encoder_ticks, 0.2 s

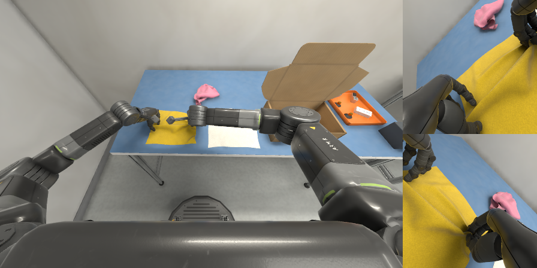R joints 71 13 -93 90 -148 71 -102, 502 46 815, 1 1 -100, 99 17 1, 0, tips 18 56 116, 22 64 126, 4 57 125, -12 54 122, -28 56 109. L joints 42 50 -53 103 40 -60 34, 509 237 815, 0 0 -100, -97 22 0, 46, tips 15 -18 125, 21 -59 126, 4 -98 125, -12 -53 122, -27 -49 109. Torso joints 295. Base. Head 0 54. Camera 82 2 1373, 55 0 -83, 0 -100 0
2854,2197,992,3071,363,2859,888,0,18,56,116,22,64,126,4,57,125,-12,54,122,-28,56,109,2529,2617,1446,3217,2507,1367,2438,46,15,-18,125,21,-59,126,4,-98,125,-12,-53,122,-27,-49,109,295,0,0,2048,2048,2666

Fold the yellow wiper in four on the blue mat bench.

2852,2196,991,3070,365,2859,888,0,20,73,106,20,39,116,5,46,120,-12,54,122,-28,56,109,2527,2617,1446,3216,2503,1371,2439,41,15,-21,125,21,-53,125,4,-98,125,-12,-48,122,-27,-49,109,295,0,0,2048,2048,2665
